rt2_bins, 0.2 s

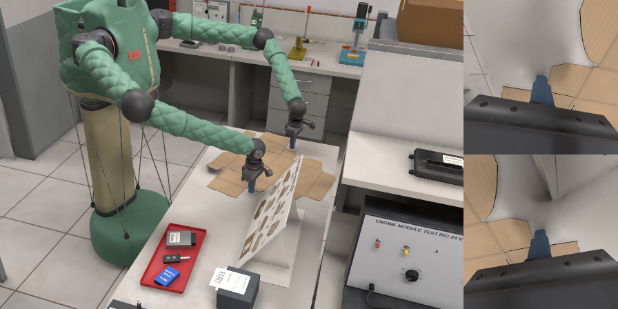R 884 -153 15, -1 1 -100, 1 -100 -1, 0. L 875 270 16, 0 0 -100, 2 -100 0, 0. Base. Camera 1570 -1507 1180, -42 72 -55, 85 53 4

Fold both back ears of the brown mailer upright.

0 128 133 125 128 128 128 255 128 124 124 128 128 128 255 128 128 128
